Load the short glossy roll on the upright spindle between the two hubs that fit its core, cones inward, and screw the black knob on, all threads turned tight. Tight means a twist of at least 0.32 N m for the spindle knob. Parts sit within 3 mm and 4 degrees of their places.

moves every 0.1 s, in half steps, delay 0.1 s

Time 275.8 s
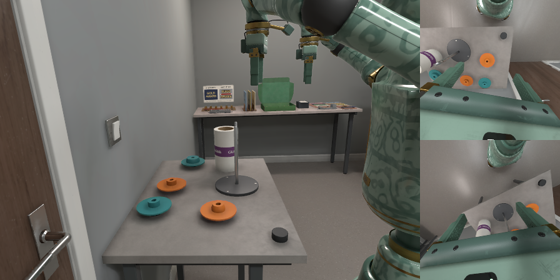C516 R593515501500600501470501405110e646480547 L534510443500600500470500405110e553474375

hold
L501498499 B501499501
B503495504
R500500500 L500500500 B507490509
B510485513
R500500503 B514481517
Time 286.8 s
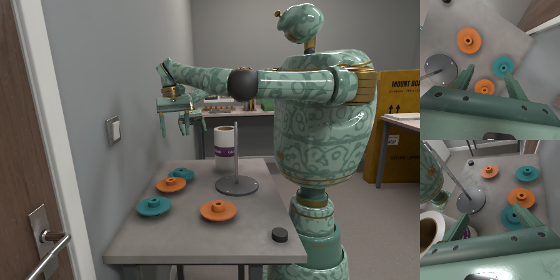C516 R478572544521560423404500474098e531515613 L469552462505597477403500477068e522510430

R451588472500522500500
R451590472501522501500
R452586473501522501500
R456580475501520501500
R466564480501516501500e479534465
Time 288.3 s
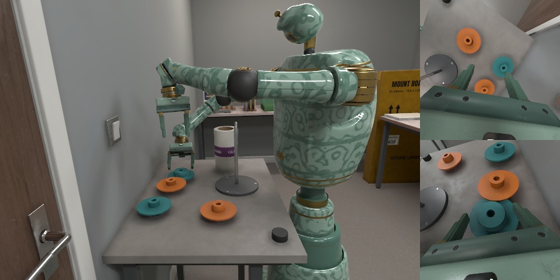C516 R461610530501560420400500498098e517537593 L468552462505597477403500477068e522510430

R503526489
R502514493
hold
R500498500
R501498501500500500471
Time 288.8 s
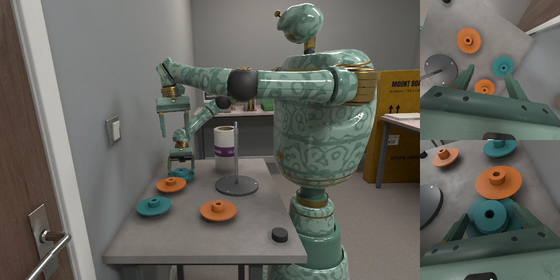C516 R461614528501560420400500499098e517540591 L468552462505597477403500477068e522509430

hold
hold
hold
hold
R500498500500500500493
R500498500500500500504
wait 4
R506498516 L490520498497518500500
R511496533 L479542497493538498500
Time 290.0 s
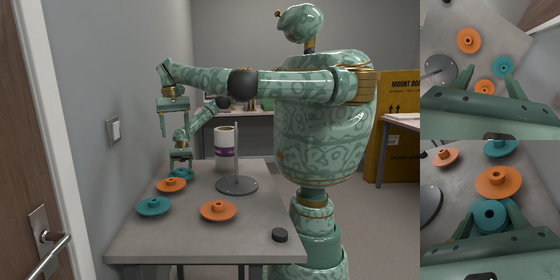C516 R461614528501560420400500498073e517540592 L468553462505597477402500479068e522511430

R513494542 L470562497489556499500
R513488539 L463572498489568502500
R511470530 L458578495487572503500
R510448520 L458580495487574506500
R514424506500494500500 L456580496488574508500
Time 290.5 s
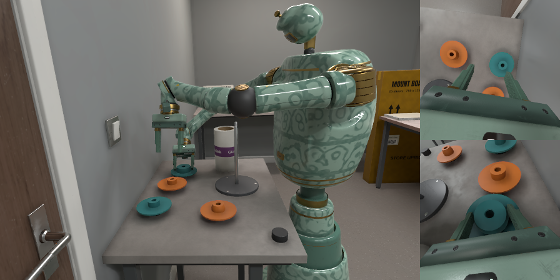C516 R463611537501560420400500499073e521537598 L460568461492595469404501526068e522523435

R522408494499484499500 L456580499490574509500
R532404479499474499500e496444514 L455580500491574511500
R543410470497466500500 L455580500491574511500
R547414466499460501500 L457576500492572512500
R549416467500458500500 L463570503495566512500
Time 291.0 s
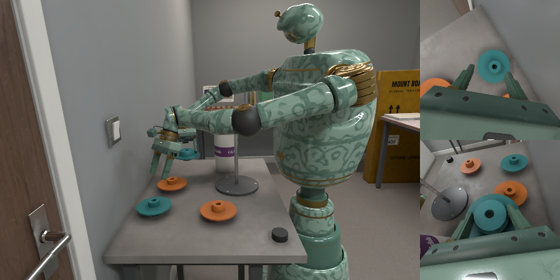C516 R470590535514560421402500482073e522524604 L448590461466591474440501580068e525536431

R550416466499458499500 L470556502497554511500
R550416466499460499500 L479538503500538508500
R549416467499460499500 L490520501500520506500
R547416469499460499500e479460476
R547416469500460500500e479456473 L500500500501502501500e499494496
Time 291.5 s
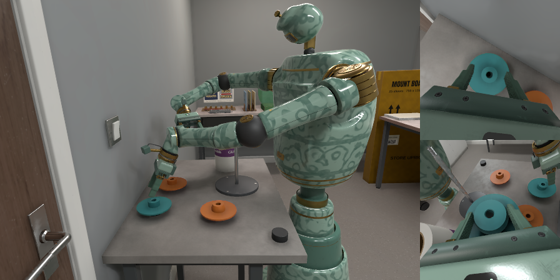C516 R484566527543560433416500446073e519512601 L441603462452587488478501597068e527543427

R547416469500460500500e479458470
R551416468499460499500e479460468
R559424467499460499500e482460468
R564432464499460499500
R572442463499460499500
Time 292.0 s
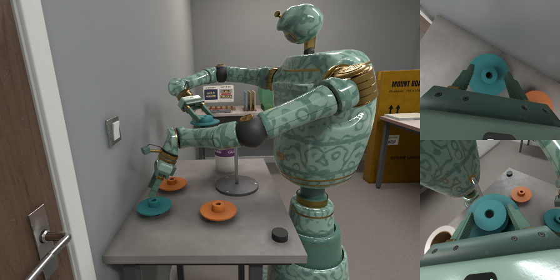C516 R498546519564560452440500420073e514502594 L441603462451587489478500598068e527541427

R579456462500460500500
R584470462500460500500
R586484464499462499500
R581494468499464499500
R564500475499472499500e485494465
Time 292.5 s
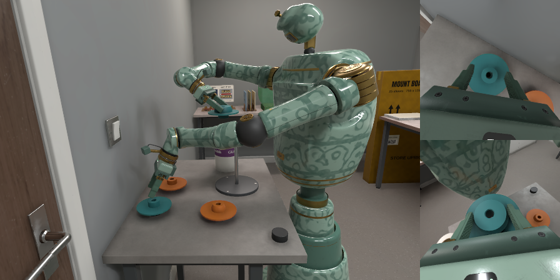C516 R517538510576560476469500405073e511498586 L441603462451587489478500598068e527542427

R544502483499482499500e490492474
R525502492500492500500
R509500498
hold
hold
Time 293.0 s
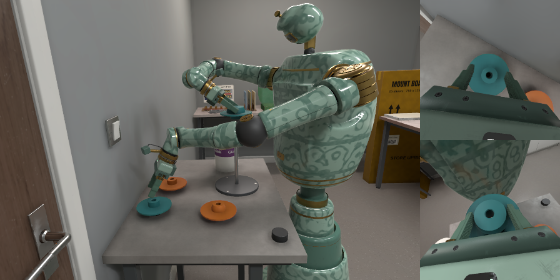C516 R527539507579560487484500401073e509497581 L441603462451587489478500598068e527542427

R500512500
R500524500
R500528500
R500526500
R500526500
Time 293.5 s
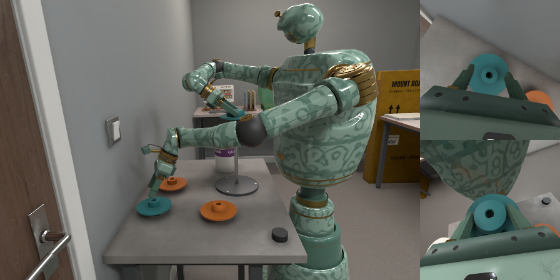C516 R526543507579560487484500401073e508499581 L441603462451587489478500598068e527542427

R501526499
R500528500
R500534500
R501552501
R501572499
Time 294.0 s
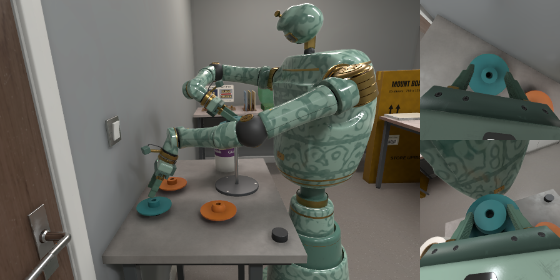C516 R526551507579560487484500401073e507503580 L441603462451587489478500598068e527542427

R501586499e491540487
R500592500e492540485
R500596500e493546483
R500596500
R500596500
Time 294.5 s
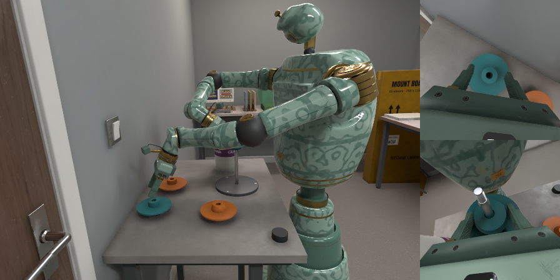C516 R526573506579560487484500401073e505514577 L441603462451587489478500598068e527542427

R500596500
R500596500
R501594501
R501584501
R500570500
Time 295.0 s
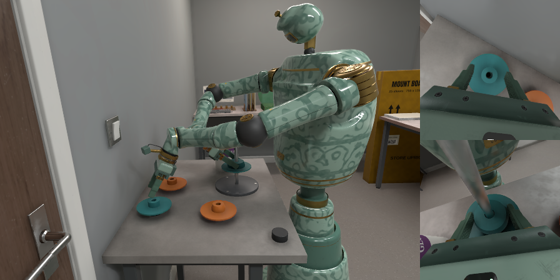C516 R526602506579560487484500401073e505532570 L441603462451587489478500598068e527542427

R500550500
R503534500
R503516500
R500504500
hold
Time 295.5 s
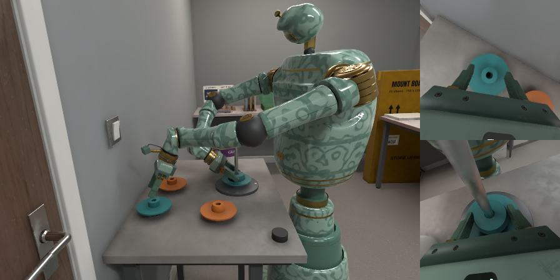C516 R526611506579560487484500401074e506537568 L441603462451587489478500598068e527542427

hold
R500502500500500503516
Re497494497
R500500500500500500500
hold
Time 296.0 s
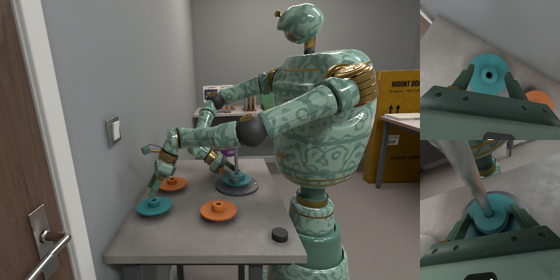C516 R526612506579560487484500401089e506536567 L441603462451587489478500598068e527542427

R499496501
R480482504
R456466507500500500460
R438446512500504503460
R437430519501510507461
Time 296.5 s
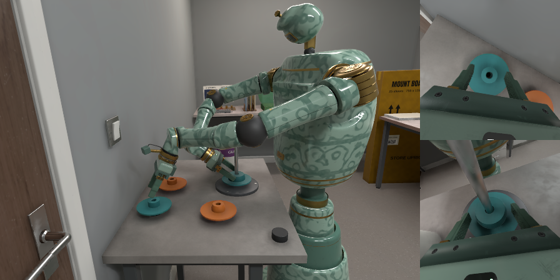C516 R520607507579560487483500401071e505531568 L441603462451587489478500598068e527542427

R454418527505526517500
R475410533510542526500
R488404535512552529500
R491402535514552528500e555420607
R491402535518552527500
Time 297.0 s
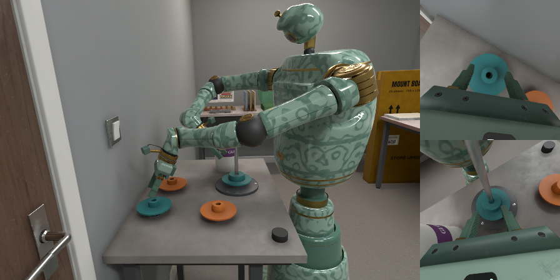C516 R511584515557576469453500412048e513512593 L441603462451587489478500598068e527542427

R491404538521552524500
R490406546523552523500
R491412556526552520500
R492426572529552517500
R491444589532552515500
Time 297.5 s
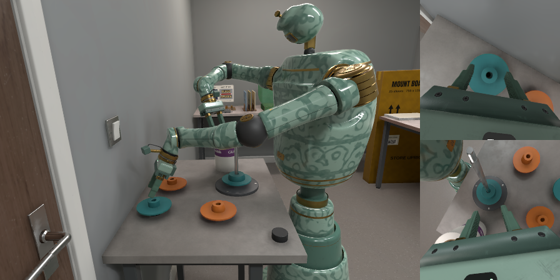C516 R508560528522592467417499444048e531499611 L441603462451587489478500598068e527542427

R493476603532552512500
R495508609532552509500
R497536605534550505500
R496550592534546502500
R497546569527538500500
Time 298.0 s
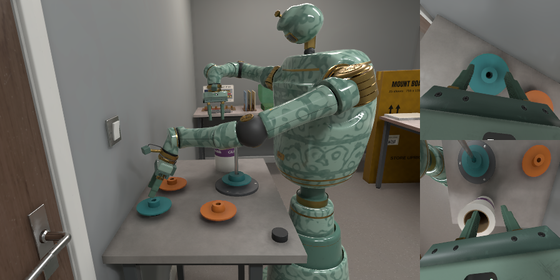C516 R506560554501599488401499487048e545503621 L441603462451587489478500598068e527542427

R500536548520526498500
R503520527511514498500
hold
R501502501
hold
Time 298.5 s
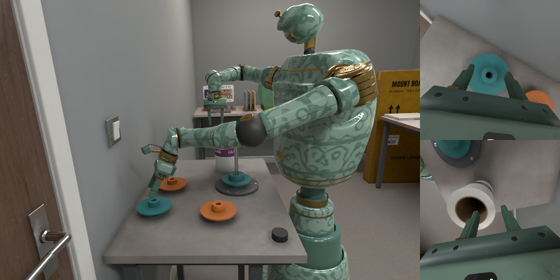C516 R505566562500600499400500504048e546505622 L441603462451587489478500598068e527542427

R500504500
R500522500
R500542500
R500548500e490518498
R500544500
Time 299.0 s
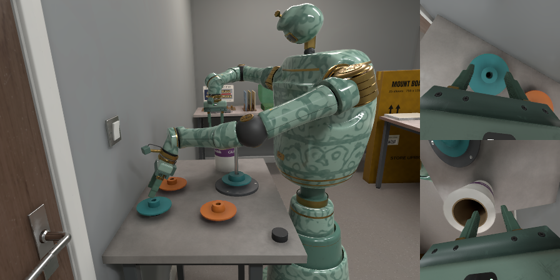C516 R505572562500600500400500504048e545507622 L441603462451587489478500598068e527542427

R501538499
R501530499501500501500
R503516500
hold
hold
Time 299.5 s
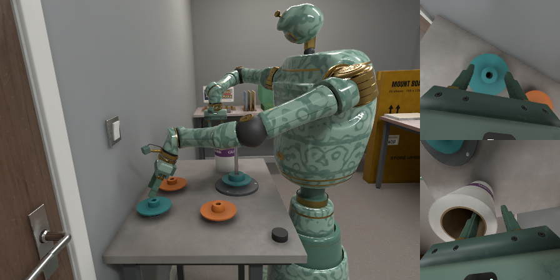C516 R505580562500600500400500504048e544509621 L441603462451587489478500598068e527542427

R500498500500500500467
hold
hold
hold
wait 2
R500472500500500500490
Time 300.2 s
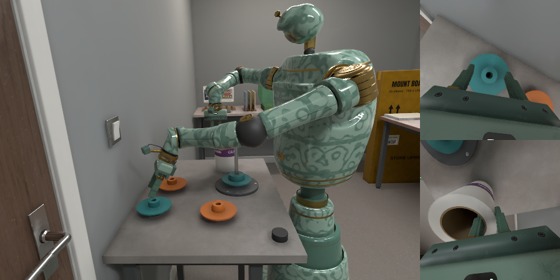C516 R505580562500600500400500504023e544509621 L441603462451587489478500598068e527542427

R501442499
R502406493
R505388485
R504372478
R504374472
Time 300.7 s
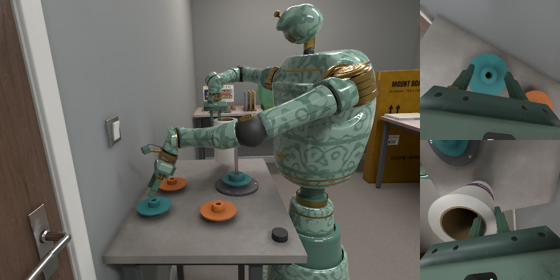C516 R505562561499600501400499504023e545504621 L441603462451587489478500598068e527542427

R505378469
R506384468e483448481
R507386469e484442476
R509386468e486442475
R508388466e486438469
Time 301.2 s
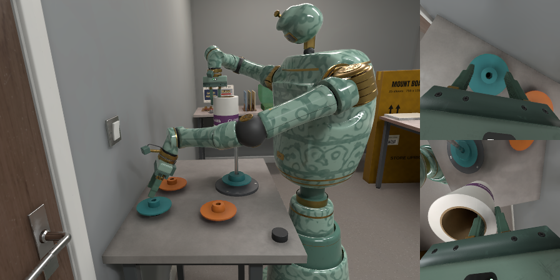C516 R506537555499600501400499504023e541494617 L441603462451587489478500598068e527542427

R506388465e486440467
R508394455e487438461
R510404443e483436451
R511418426e478438442
R512434411e470444433
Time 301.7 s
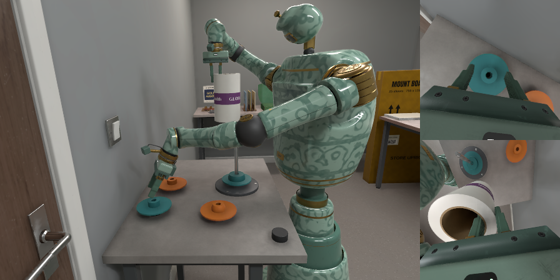C516 R508509542499600500400499505023e536475604 L441603462451587489478500598068e527542427

R514458402e463454426
R516476398502498496500e458464420
R516490400e461472420
R514496407e466476420
R511498426e474482435
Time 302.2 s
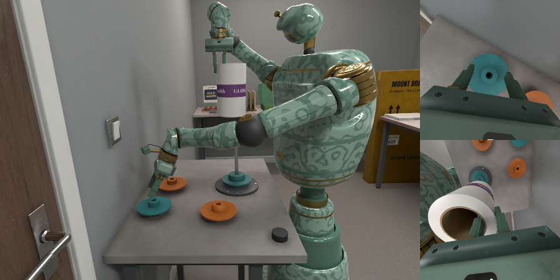C516 R511503517498600499400498505023e526467584 L441603462451587489478500598068e527542427

R509496447e483488451
R507494475e493494474
R505492493e498498491
Re501496499
R504488502499500493500
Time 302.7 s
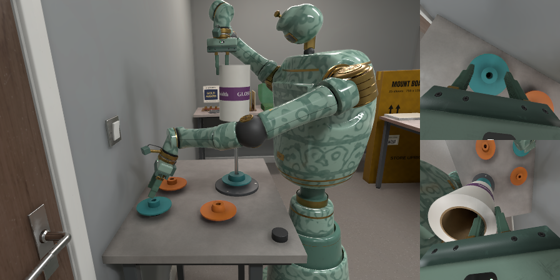C516 R512504507497600500400497504023e523465577 L441603462451587489478500598068e527542427

R506488500499500490500
hold
hold
hold
R506490500499500493500
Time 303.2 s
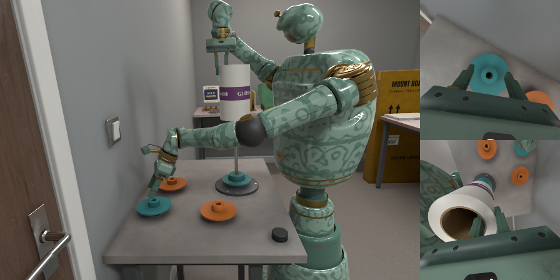C516 R512504507499600500400499504023e523466577 L441603462451587489478500598068e527542427

R506498500
R507516502
R508540503
R507562502502500493500
R504580502
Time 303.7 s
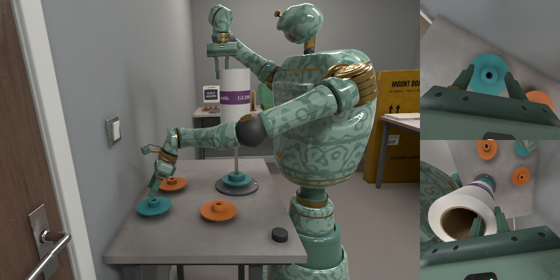C516 R512510507499600499400499504023e521469579 L441603462451587489478500598068e527542427

R504588502
R506592500e476542503
R507594502
R507594502
R507594502
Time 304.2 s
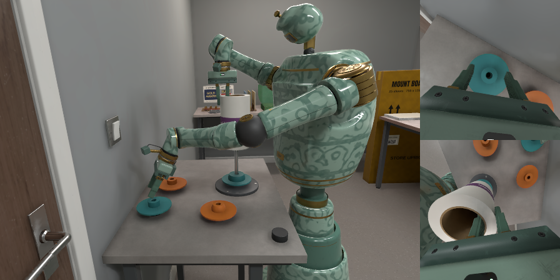C516 R512539507499600499400499504023e513484581 L441603462451587489478500598068e527542427

R506590500
R506580500
R506562500
R507542502
R506526500
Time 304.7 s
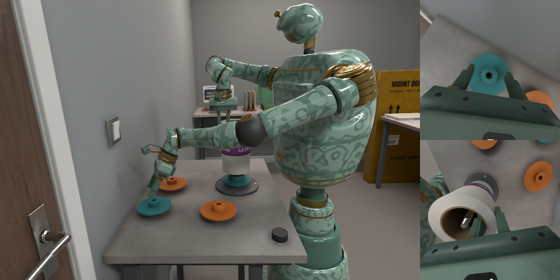C516 R512561507499600499400499504023e509495579 L441603462451587489478500598068e527542427

R506516500
R506512500
R504512502
R506508500
R506498500
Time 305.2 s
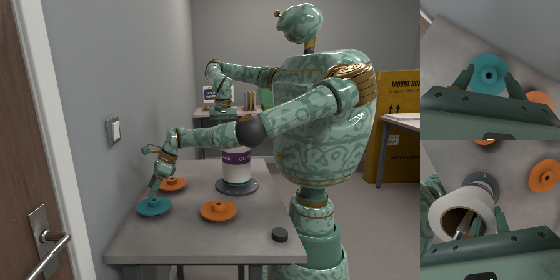C516 R512570508500600500400500504023e507500578 L441603462451587489478500598068e527542427

hold
hold
R504502499500500500513 L502518506
L504538510
L504546507
